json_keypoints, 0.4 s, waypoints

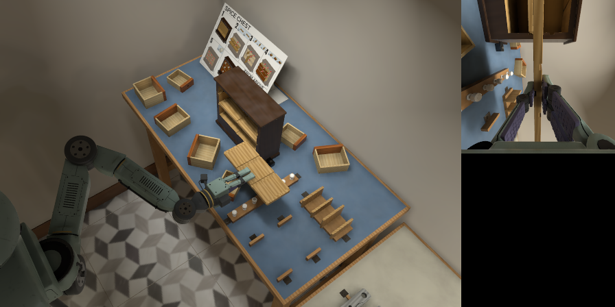R 858 -24 165, 100 -1 -8, 8 0 100, 12. Base. Camera 385 -595 1339, 34 47 -82, 81 -58 0
{"arm": {"points": [738.4, -23.5, 174.2, 856.8, -24.1, 149.0, 859.3, -24.2, 180.5]}, "base": [0.0, 0.0, 0.000]}

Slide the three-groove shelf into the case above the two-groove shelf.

{"arm": {"points": [745.1, 132.2, 194.0, 864.8, 132.3, 181.0, 865.3, 132.2, 201.0]}, "base": [-0.2, 0.0, 0.000]}
